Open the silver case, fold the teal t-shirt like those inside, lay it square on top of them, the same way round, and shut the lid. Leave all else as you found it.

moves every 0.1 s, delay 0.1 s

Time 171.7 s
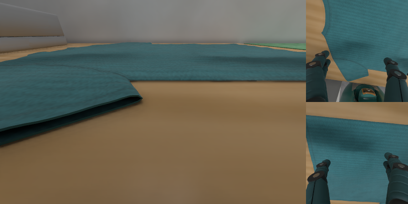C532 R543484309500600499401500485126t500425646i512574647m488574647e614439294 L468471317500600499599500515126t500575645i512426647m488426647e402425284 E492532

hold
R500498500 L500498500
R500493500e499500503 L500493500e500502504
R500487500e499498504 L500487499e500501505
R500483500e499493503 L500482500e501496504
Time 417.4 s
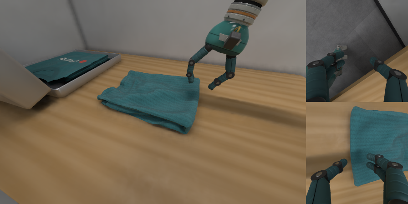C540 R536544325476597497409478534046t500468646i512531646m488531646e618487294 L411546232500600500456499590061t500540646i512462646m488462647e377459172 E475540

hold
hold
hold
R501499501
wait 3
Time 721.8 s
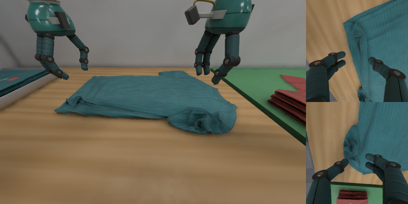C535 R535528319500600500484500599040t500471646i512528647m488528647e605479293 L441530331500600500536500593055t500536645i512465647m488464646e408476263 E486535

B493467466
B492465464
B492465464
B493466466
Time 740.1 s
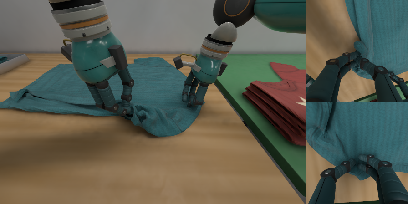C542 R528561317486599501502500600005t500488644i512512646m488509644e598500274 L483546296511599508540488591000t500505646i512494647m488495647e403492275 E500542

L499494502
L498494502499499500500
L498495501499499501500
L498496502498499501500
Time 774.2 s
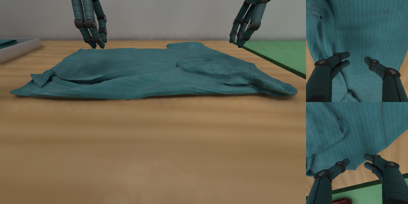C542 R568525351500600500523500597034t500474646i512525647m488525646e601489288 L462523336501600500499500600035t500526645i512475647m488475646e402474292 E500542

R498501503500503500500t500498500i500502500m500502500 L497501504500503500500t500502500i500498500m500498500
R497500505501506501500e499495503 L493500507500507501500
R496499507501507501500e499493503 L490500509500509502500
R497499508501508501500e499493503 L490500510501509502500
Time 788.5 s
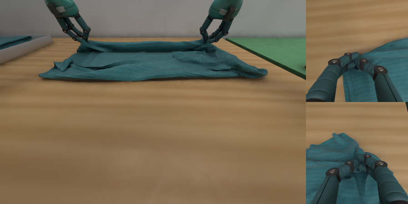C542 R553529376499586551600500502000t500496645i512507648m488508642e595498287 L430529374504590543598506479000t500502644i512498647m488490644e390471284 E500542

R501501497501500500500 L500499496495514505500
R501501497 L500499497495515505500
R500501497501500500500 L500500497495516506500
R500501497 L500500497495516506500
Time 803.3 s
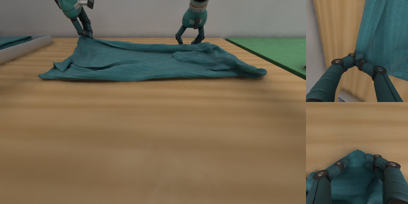C542 R538538394505590544600495499038t500472646i512527646m488527646e565490299 L427528389499589546502546411000t500499643i512508642m488489645e402470292 E500542

R500504500
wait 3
Rt500501500
Rt500505500i500495500m500496501
hold
R500503500t500505500
Rt500505500i500495500m500495500
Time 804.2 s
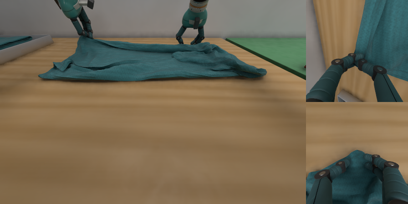C542 R539537394505590544600495499029t500477645i512522646m488525647e565490300 L427528389499589546502546411000t500499643i512508642m488489645e402470292 E500542

Rt500505500m500495500
Rt500505500i500496500m500495500
Rt500505500i500495500m500495500
Rt500505500m500495500
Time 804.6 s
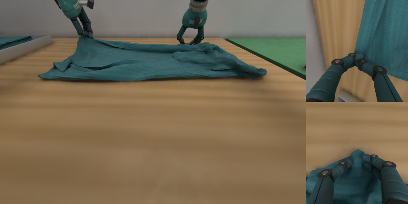C542 R539537394505590544600495499021t500482646i512518646m488523647e565490300 L427528389499589546502546411000t500499643i512508642m488489645e402470292 E500542

Rt500505500i500495500m500495500
Rt500505500i500495500m500495500
Rt500505500i500495500m500495500
Rt500505500i500495500m500495500
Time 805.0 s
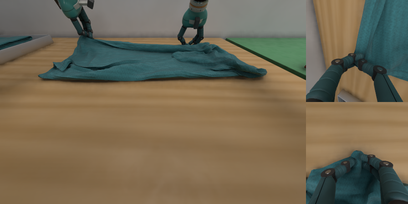C542 R539537394505590544600495499010t500488646i512512647m488519646e565490300 L427528389499589546502546411000t500499643i512508642m488489645e402470292 E500542

Rt500505500i500495500
Rt500505500i500495500m500496500
Rt500505500i500495500m500496500
Rt500505500i500495500m500496500
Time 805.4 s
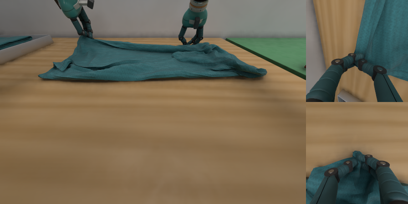C542 R538537394505590544600495499001t500493646i512508647m488515646e565490300 L427528389499589546502546411000t500499643i512508642m488489645e402470292 E500542

Rt500506500i500494500m500496501
Rt500505499i500493499m500496500
Rt500510495i500491496m500495498
Rt500522487i500481490m500485494
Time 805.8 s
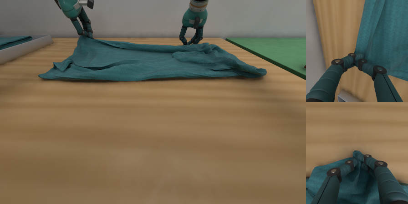C542 R539537394505590544600495499000t500495647i512507648m488513646e566490300 L427528389499589546502546411000t500499643i512508642m488489645e402470292 E500542

Rt500531479i500473485m500478490
Rt500532478i500472484m500478490
Rt500530479
hold
hold
R500504500
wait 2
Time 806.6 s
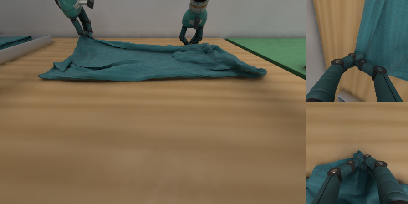C542 R539538394504590544600495499000t500498645i512506648m488511645e565490300 L427528389499589546502546411000t500499643i512508642m488489645e402470292 E500542

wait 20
R500497499
R500493498
R500487498
R500483496
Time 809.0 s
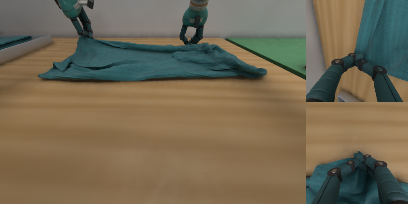C542 R538536393504590544600495499000t500498645i512506648m488511645e567489299 L427528389499589546502546411000t500499643i512508642m488489645e402470292 E500542

R501480495499499501500
R502481494498498501500
R502481494499498502500
R502481492499498502500
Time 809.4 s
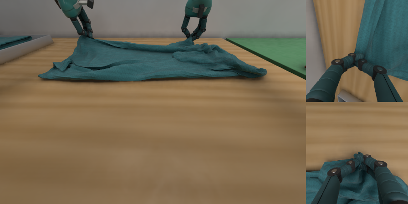C542 R539527391502590543600497502000t500498645i512506648m488511645e570488300 L427528389499589546502546411000t500499643i512508642m488489645e402470292 E500542

R502482491498498502500
R503484491498498502500
R503487492
R502490493499499501500
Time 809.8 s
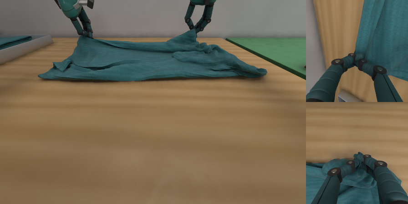C542 R540520387499591541600499505000t500498645i512506648m488511645e575487299 L427528389499589546502546411000t500499643i512508642m488489645e402470292 E500542

R501494496
hold
R500500500
hold
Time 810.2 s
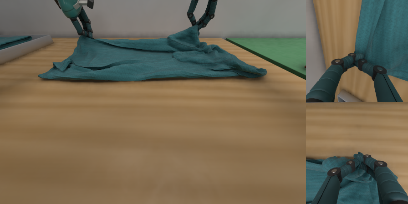C542 R540518385498591540600500505000t500498645i512506648m488511645e576487299 L427528389499589546502546411000t500499643i512508642m488489645e402470292 E500542

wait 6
R500497496499497499500 L500500499
R501493491498495498500 L500499498
R501490488497494497500 L499498498
R501489487497493497500 L500498498500501500500
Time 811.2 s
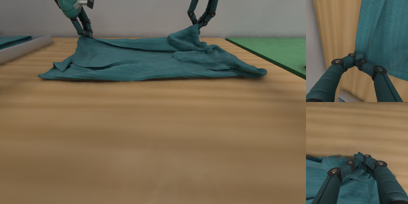C542 R541516383498592539599498510000t500499645i512506648m488511645e577486299 L427528388499589546502546411000t500499643i512508642m488489645e402470292 E500542

R501489486496492497500 L500498498
R501490484496492497500 L500498497
R501490484496491496500e509493499 L500498496
R502492483496490496500 L500498496
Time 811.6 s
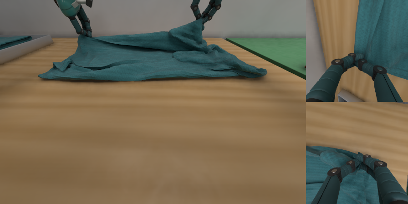C542 R541511376498594534597494522000t500499645i512505648m488511645e580484299 L428527387499589546501546411000t500499643i512508642m488489645e400469291 E500542

R501494483496490496500 L499499496
R501498483496490495500 L500499496
R501500483497489495500 L500498496
R502502483497488495500 L500498496
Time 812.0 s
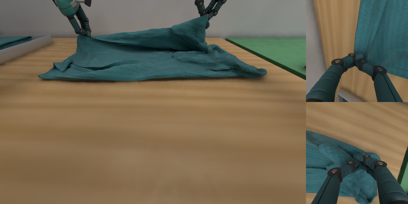C542 R542509368500596529591488539000t500499645i512505647m488511645e584484298 L428526385499589546501546411000t500499643i512508642m488489645e398469290 E500542

R502503483497488495500e512498496 L500499496
R501503484498488496500e515493496 L499499496
R501503484498488496500e516491496 L499498496
R501505484498487495500e515490496 L500498495
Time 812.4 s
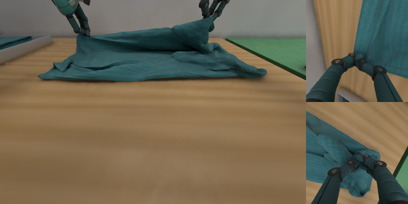C542 R542511361502596527583483553000t500499645i512504647m488511645e590482296 L427526384499589546501546411000t500499643i512508642m488489645e397468289 E500542

R501505485498487495500e514489497 L500499495
R501505485498488496500e513489497 L499499496
R501506485498488496500e511495496 L499499496
R501506486499488497500e509500495 L500498496
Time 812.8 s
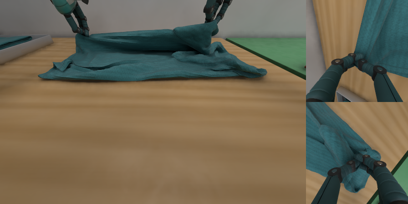C542 R543513354504597525568479570000t500499645i512503647m488511645e596478294 L427525381499589546501546411000t500499643i512508642m488489645e395468288 E500542

R501509487499489497500 L500499496
R501509488500489497500 L500500496
R501510489500489497500 L500500496
R501510489500490498500 L499500496
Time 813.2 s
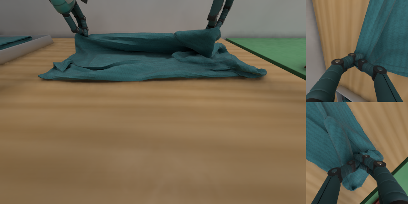C542 R543517349505597525557476579000t500500645i512503647m488511645e599480292 L428525380499589546501546411000t500499643i512508642m488489645e394467287 E500542

R501510490500491498500 L499499497
R501510491499491498500 L500500497
R500509492499492498500 L500500497
R500508494500494498500 L499500498
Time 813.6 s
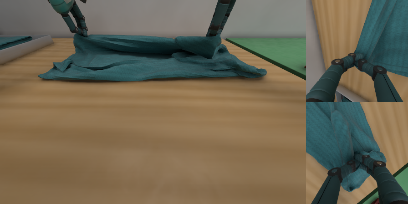C542 R543522345504597526544475587000t500500645i512503647m488511645e602482290 L428525378499589546501546411000t500499643i512508642m488489645e392467286 E500542

R501504497
hold
R501500500500499500500 L500500500
hold
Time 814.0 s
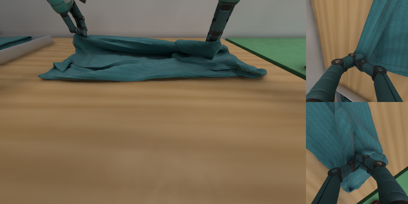C542 R544523344504596526541474588000t500500645i512502647m488511645e602483289 L428525378499589546501546411000t500499643i512508642m488489645e392467286 E500542

hold
R500499500
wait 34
R501499501
R501495503 L499498500
R500491506 L499496500
